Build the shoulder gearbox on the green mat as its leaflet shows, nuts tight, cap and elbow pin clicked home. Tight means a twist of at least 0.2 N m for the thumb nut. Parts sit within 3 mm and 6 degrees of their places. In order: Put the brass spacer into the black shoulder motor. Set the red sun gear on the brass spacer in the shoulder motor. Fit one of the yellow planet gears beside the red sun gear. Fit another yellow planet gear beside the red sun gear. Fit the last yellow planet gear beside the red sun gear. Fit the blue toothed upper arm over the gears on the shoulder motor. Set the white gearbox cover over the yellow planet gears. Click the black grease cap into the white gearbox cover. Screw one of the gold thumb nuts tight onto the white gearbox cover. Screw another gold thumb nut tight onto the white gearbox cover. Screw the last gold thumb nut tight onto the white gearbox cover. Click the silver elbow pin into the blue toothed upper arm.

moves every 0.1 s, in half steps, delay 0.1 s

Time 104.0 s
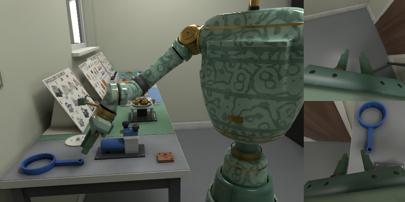C517 R433596427445582484472500596036e482560505 L581564329473582450412501548029e668523356

R415526538500532503500
R434520532500524503500
R455512522500516500500
R477504511500508500500
hold
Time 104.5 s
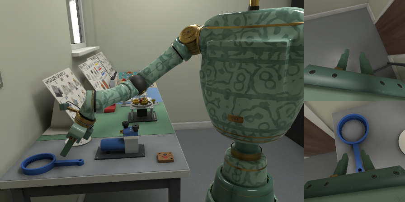C517 R415601436443582498496500600036e480558501 L581564329473582450412501548029e668523356

hold
hold
R487516501500502500500
R473532503
R474536502
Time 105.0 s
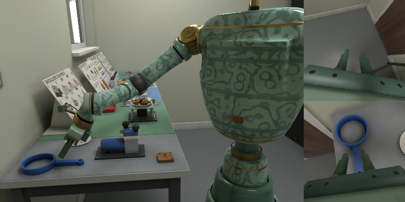C517 R413604436443582498497500600036e480558500 L581564329473582450412501548029e668523356

R483534502
R490530501
R493524501
R496514498
hold
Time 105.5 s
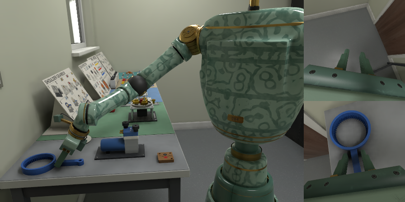C517 R409613436443582498497500600036e481558496 L581564329473582450412501548029e668523356

hold
R501498501501500501464
hold
hold
hold
